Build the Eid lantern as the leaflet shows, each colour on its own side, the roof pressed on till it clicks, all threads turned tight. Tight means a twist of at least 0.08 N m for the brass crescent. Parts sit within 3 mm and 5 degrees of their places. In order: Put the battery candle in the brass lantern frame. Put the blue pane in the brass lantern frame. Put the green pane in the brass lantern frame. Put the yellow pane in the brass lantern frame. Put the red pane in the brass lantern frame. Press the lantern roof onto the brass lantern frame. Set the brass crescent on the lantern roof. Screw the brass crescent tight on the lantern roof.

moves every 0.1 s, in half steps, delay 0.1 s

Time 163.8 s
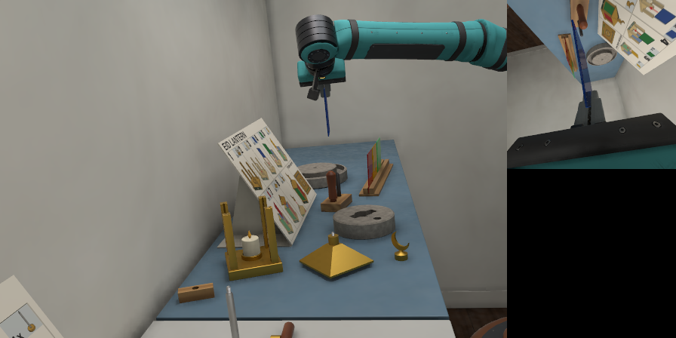C512 R543528577514558580402500518002

R405504378500490500500
R400510382500488500500
R397514385499488502500
R391520390499486502500
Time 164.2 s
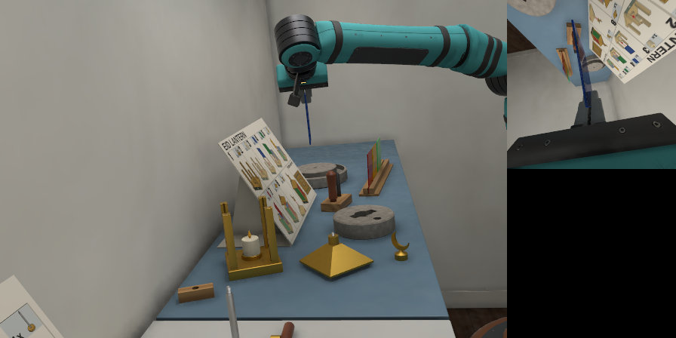C512 R526528556510558581401501511002

R389522396500486500500
R386528401500484500500
R383530404500484500500
R381532408502484501500
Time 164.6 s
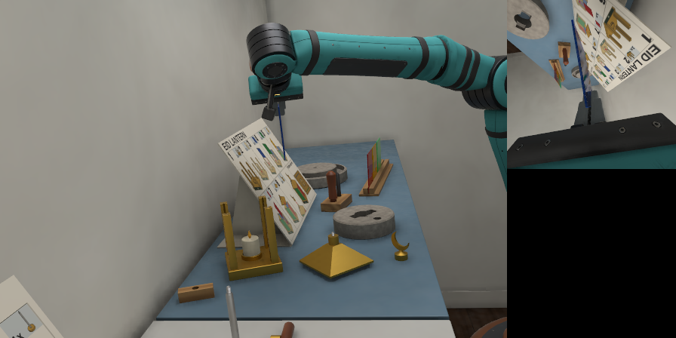C512 R508532539503558581400501504002

R381534410501484502500
R378536411502482501500
R382536412500482500500
R392538422500484500500
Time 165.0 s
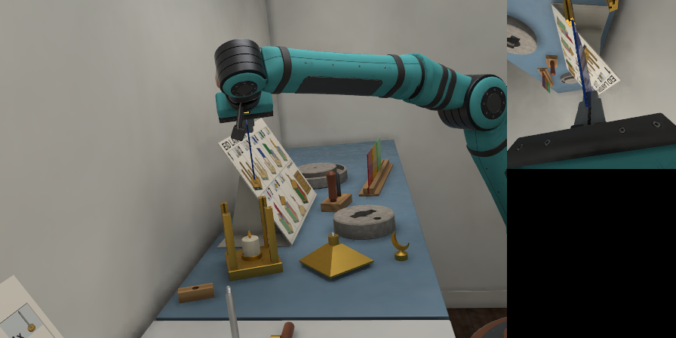C512 R491537526497558581400500496002

R408542431499486502500
R437544454
R464544473
R486530490
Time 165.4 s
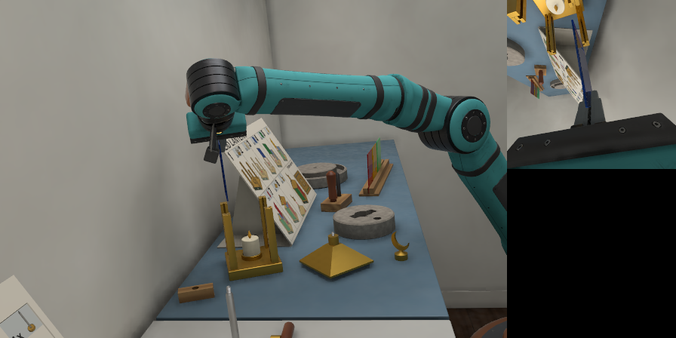C512 R475545514490558581401500488002

R499516498500498500500
hold
hold
hold
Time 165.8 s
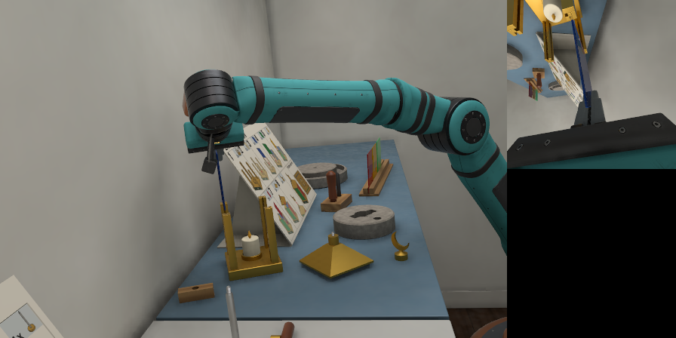C512 R473548513490558581401500487002

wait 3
R506494502
hold
hold
R503498503
R503504503
R503508503
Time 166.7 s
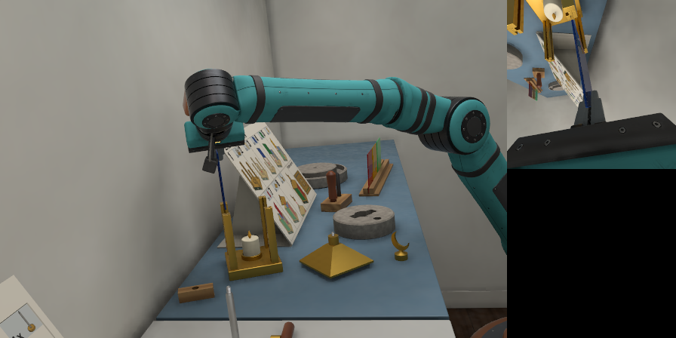C512 R474548513490558581401500487002

R506510502
R506512502
R504510501
hold
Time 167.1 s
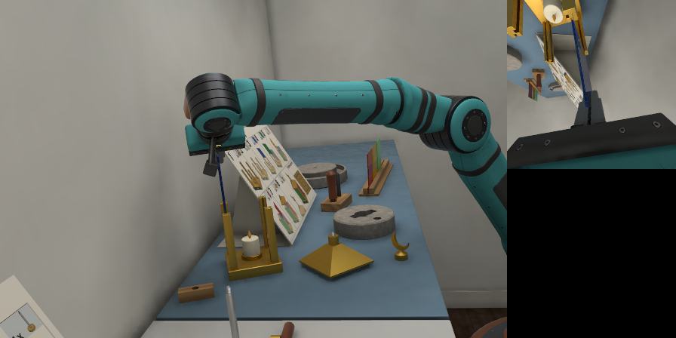C512 R474550513490558581401500487002

hold
hold
hold
R504518501
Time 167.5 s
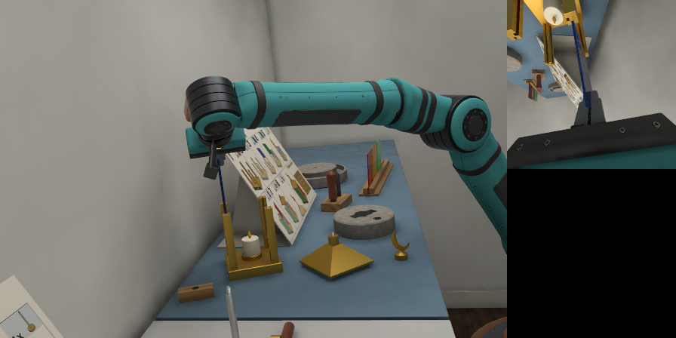C512 R474551514490558581401500487002

R504542501
R504574501
R502594501
R504604499
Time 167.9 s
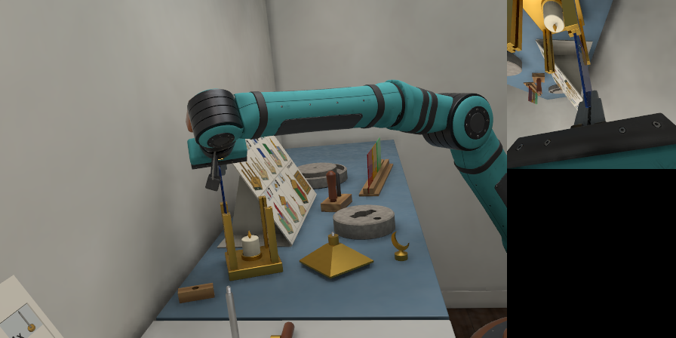C512 R474559514489558581401500487002

R504604499
R504588499
R504568501
R504546501
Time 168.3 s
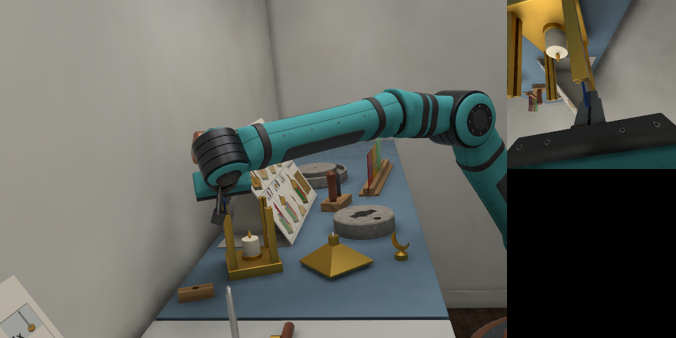C512 R474573514489557581401500487002

R504530501
hold
R502506499
hold
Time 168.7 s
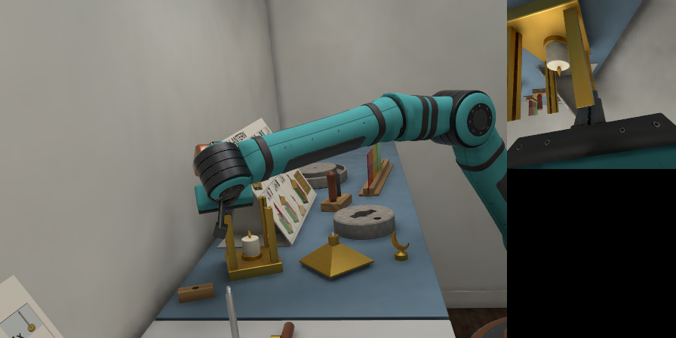C512 R474580514490558581401500487002

hold
hold
hold
R504496501500500500524
hold
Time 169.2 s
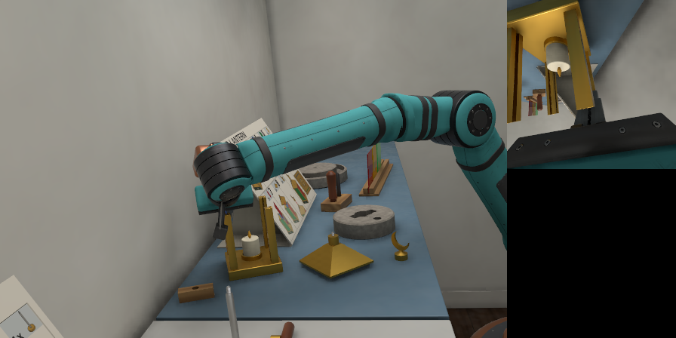C512 R474580513490558581401500487002

hold
hold
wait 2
R502474501
R504446501
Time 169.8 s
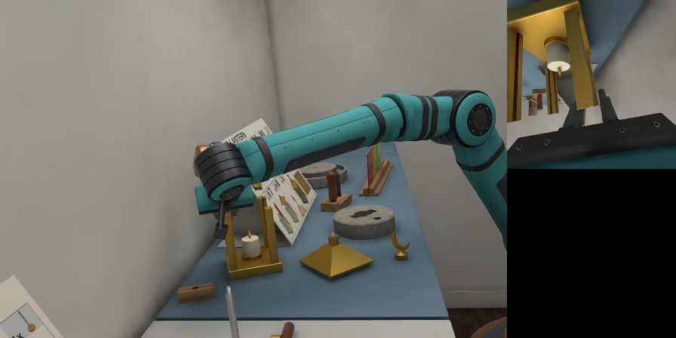C512 R474580513490558581401500487026

R512410510
R527390521500502500500
R553396545499506502500
R580416568500508500500
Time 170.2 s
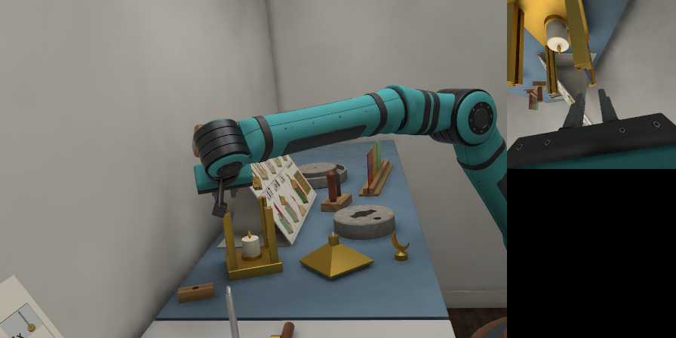C512 R475570514490558581401500487026

R600436584500510500500
R610446592500510500500
R612452594500510500500
R613456597500512500500
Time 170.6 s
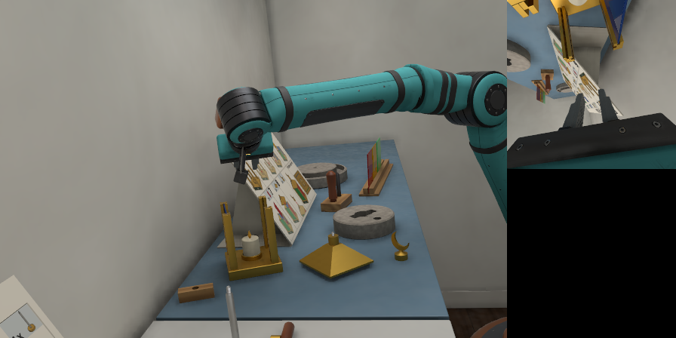C512 R488558526493558581400500492026

R612460598500512500500
R612464600500512500500
R609468604500512500500
R606474607500512500500
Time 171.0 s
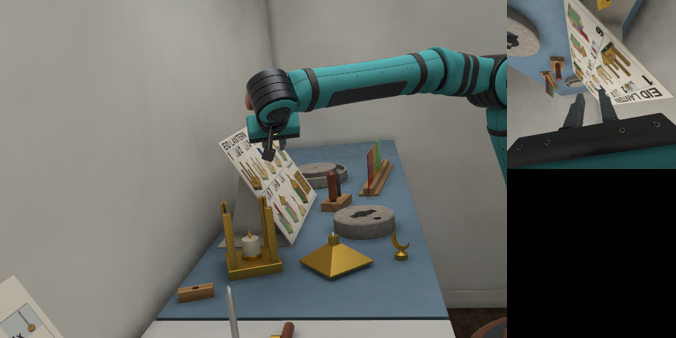C512 R507552544499558581400500498026

R603482610500512500500
R602488614500512500503
R598494617500512500500
R595500620500510500500
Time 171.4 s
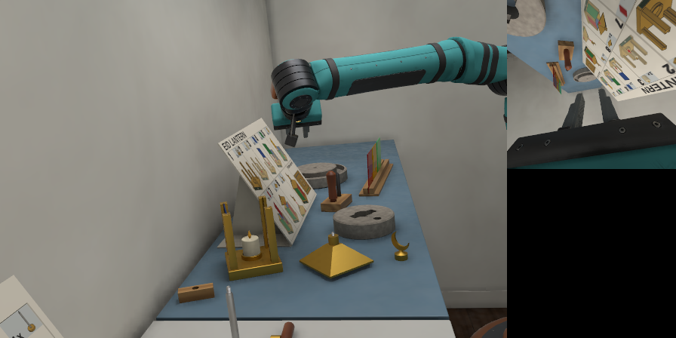C512 R523549561504558581400500505029

R591506621500510500500
R589510623500510500500
R589512623500512500500
R586514624500512500500
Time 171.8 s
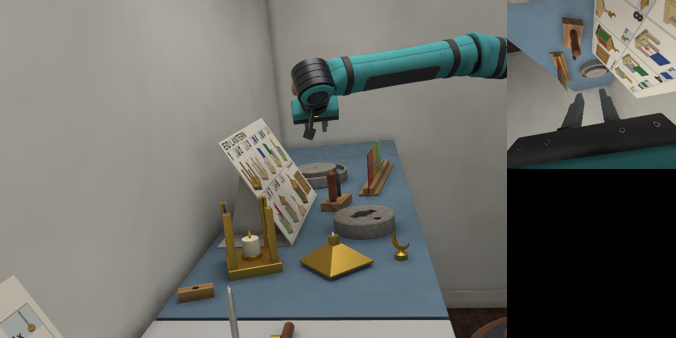C512 R535550578508558581400500510029

R586516624500512500500
R586516624500512500503
R586516624500510500500
R586516624500510500500
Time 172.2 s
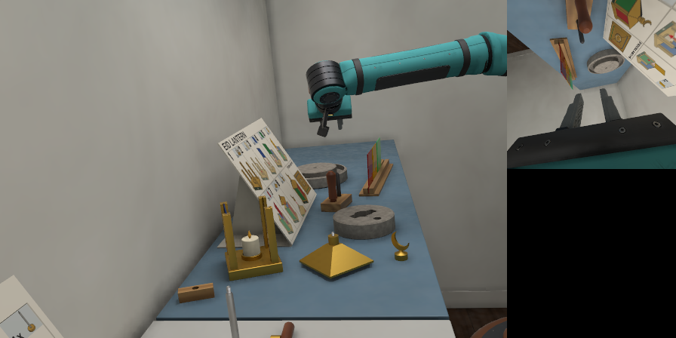C512 R550553600514558580401500517032

R586516624500510500500
R586516624500512500500
R586516624500512500500
R584516623500512500503
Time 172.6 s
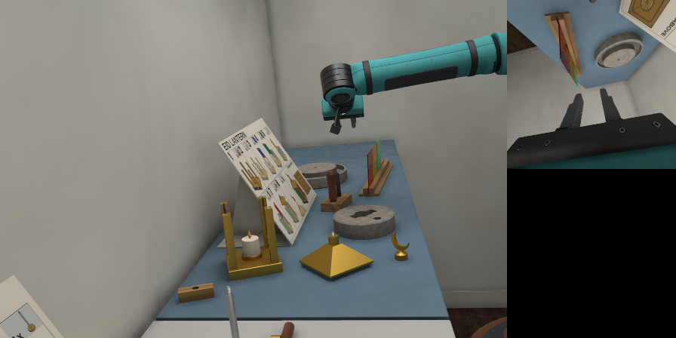C512 R561556617518559579402500522032

R584516623500510500500
R584516623500510500500
R584516623502510501500
R584518623502512501500
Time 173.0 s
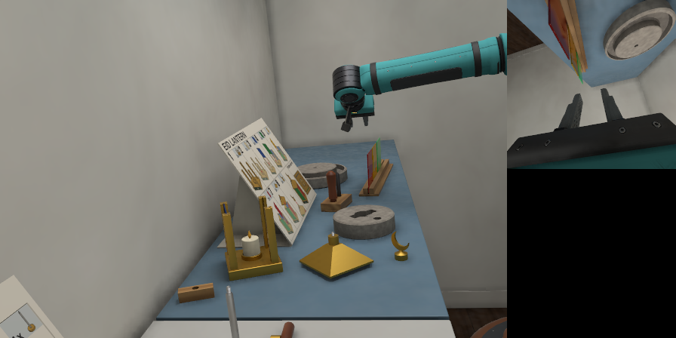C512 R576559639523559577404501529035

R584518623502512501500
R583522621500510500500
R572534609500508500500
R558546593
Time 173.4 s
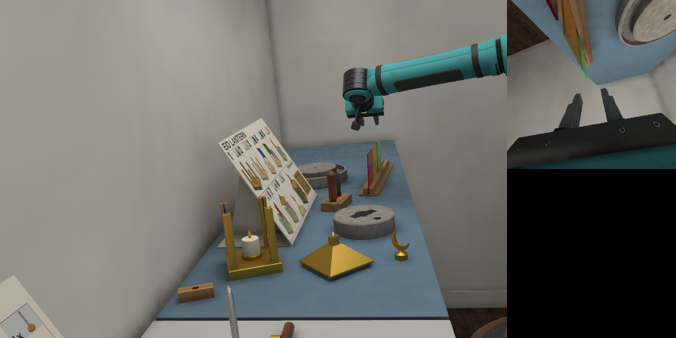C512 R589563659528559576406500535035

R539550566502504501500
R522544544
R512530522
hold
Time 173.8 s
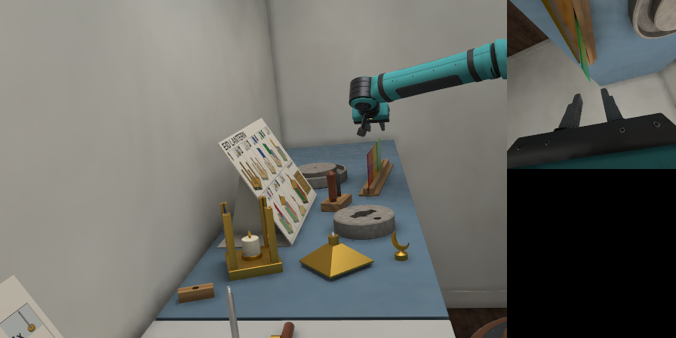C512 R595570669529559575407500537035

hold
hold
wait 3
R499500498
hold
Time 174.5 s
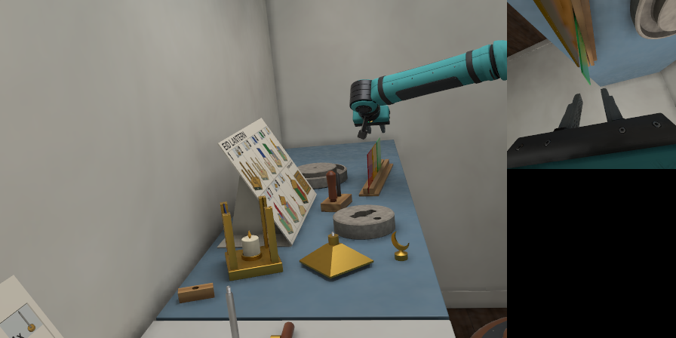C512 R596572670530559575407500537035

hold
hold
hold
R504512507500500500496
R509528517500500500490
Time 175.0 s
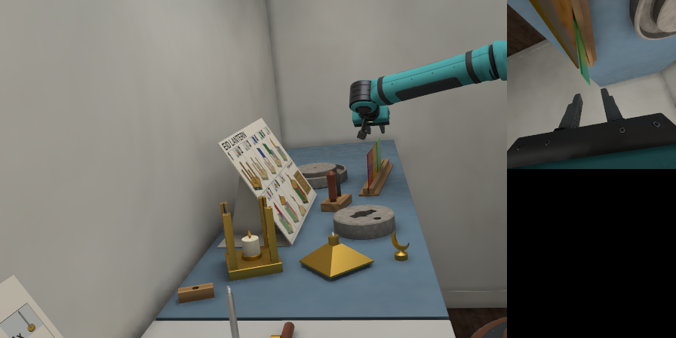C512 R595572670530559575407500537035

R512546529
R514556531
R511552524
R508544515
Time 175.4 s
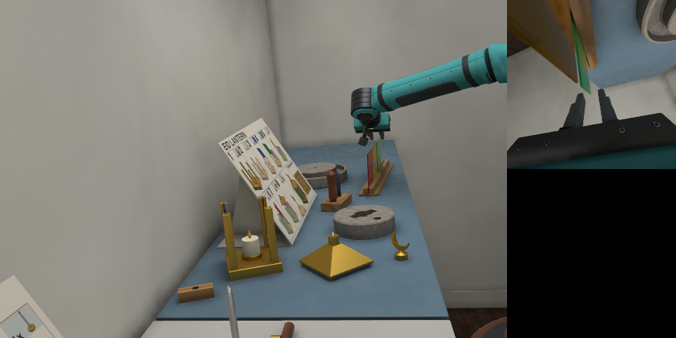C512 R597579675530559575407500537025

R505528506
hold
hold
R502500499500500500475
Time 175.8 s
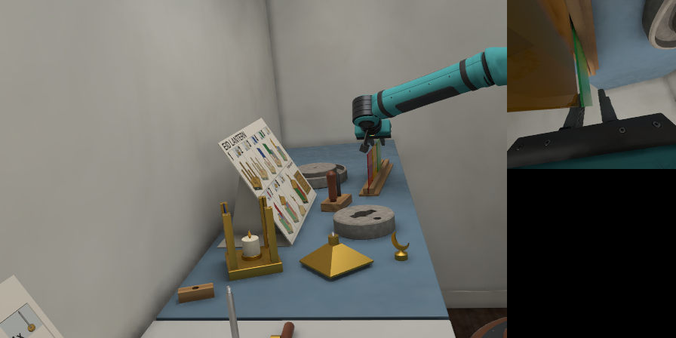C512 R597584676530559575407500537025

hold
R501498498
hold
hold
hold
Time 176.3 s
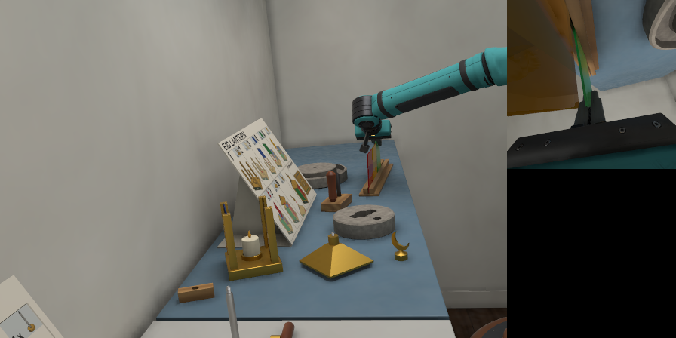C512 R597584676530559575407500537002

R502478499
R502456499
R502422499
R501394498
R501372498
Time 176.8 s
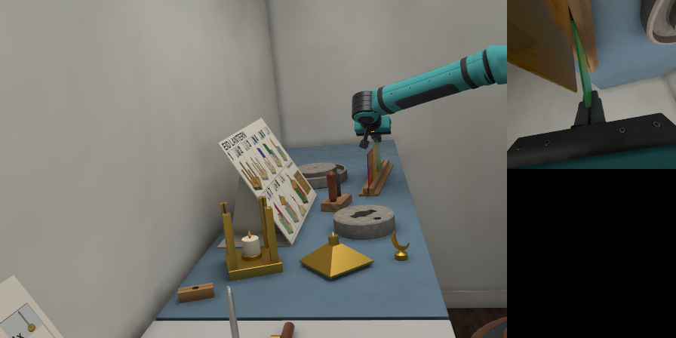C512 R597581676530559575407500537002

R499360496
R493356483500498500500
R481362467
R462384439500494500500
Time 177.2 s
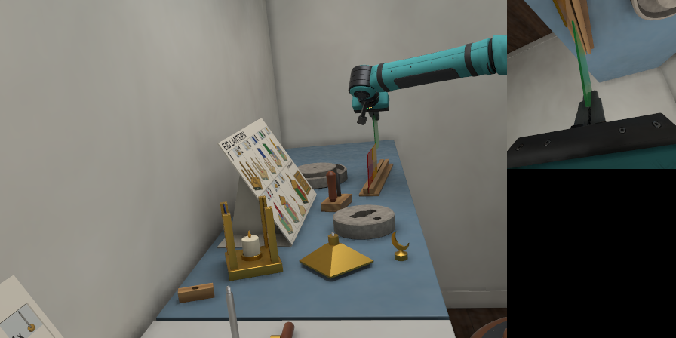C512 R597562676529559575407500537002

R445412412502492501500
R432446392502490501500
R425472380502490501500
R423490375500488500500
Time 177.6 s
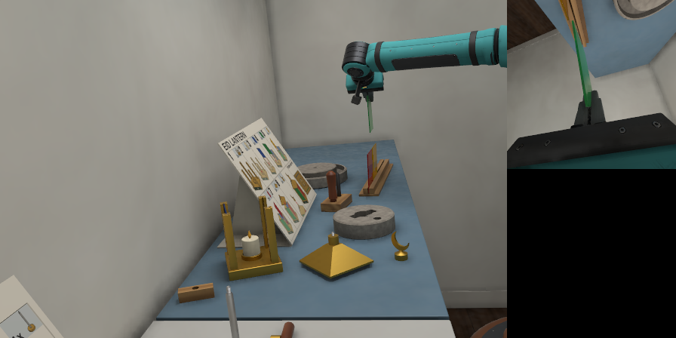C512 R591544666527559576406500534002

R421498372498488499500
R421500372498488499500
R420500371498488499500
R419502373500490500500
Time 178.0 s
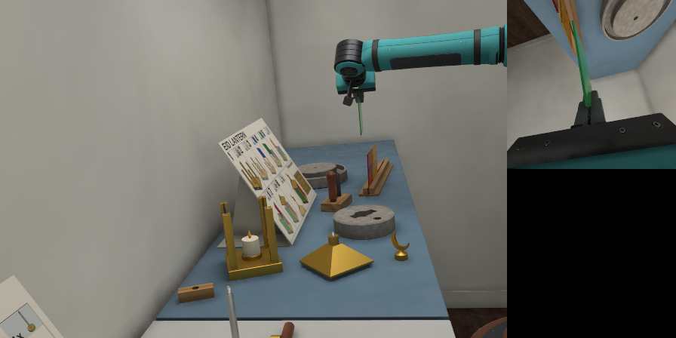C512 R577542644522558578404500527002

R419502373500490500500
R421502374499490502500
R421502372498488501500
R421500372498488501500
